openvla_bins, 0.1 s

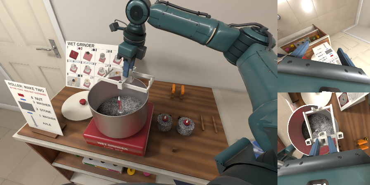R -41 -80 501, -20 68 71, 39 -60 69, 26. L -477 98 215, -29 46 84, -65 -74 17, 96. Base. Camera 1431, 0 -75 -66

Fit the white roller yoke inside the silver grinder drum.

118 138 127 128 122 122 0 128 128 128 128 128 128 222 128 128 128
